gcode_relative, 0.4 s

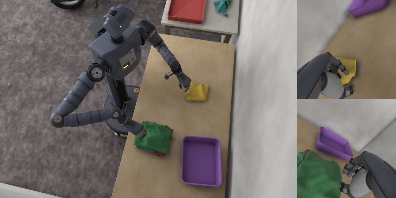R 458 -252 972, 30 7 -95, 93 22 31, 20, tips 15 29 124, 21 65 126, 4 65 125, -13 64 121, -27 66 109. L 426 232 839, 10 0 -100, -100 2 -10, 14, tips 15 -26 124, 15 -68 126, 6 -44 74, -10 -40 66, -21 -39 59. Base. Camera 837 -553 2382, -32 32 -89, 74 67 -2

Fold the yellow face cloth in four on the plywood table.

T1 G91 G1 X0.0 Y0.0 Z0.0 A0.0 B0.0 C0.0 S20.1
T2 G91 G1 X-1.5 Y3.3 Z0.7 A0.3 B-0.6 C-1.0 S14.2
